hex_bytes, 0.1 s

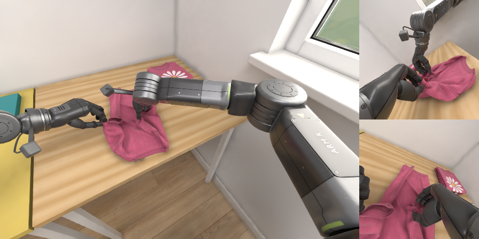R -146 431 435, -19 98 0, -19 -3 98, 27, tips 15 26 124, 21 68 125, 4 68 125, -12 68 122, -28 70 109. L -249 394 345, 33 88 34, -61 47 -63, 0, tips 17 -46 121, 22 -59 126, 5 -54 124, -12 -51 122, -27 -53 109. Base. Camera 480, 2 73 68, 100 -3 0

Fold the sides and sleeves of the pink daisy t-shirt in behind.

7F88107B77F47CE7FAB60800800800800800800800800800800800800800800800800800800800800800FFF800800800800800800800800800800800800800800800800800800
